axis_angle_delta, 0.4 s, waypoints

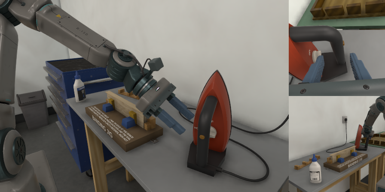R 474 -211 146, 38 -70 -61, -92 -30 -24, 50. Base. Camera 158 -468 364, 56 75 -34, 80 -60 -2

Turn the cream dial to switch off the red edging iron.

position: 0.3 0.6 -0.1; rotation: 0.50 -0.71 -0.50 13.8
base: 0.0 0.0 0.0
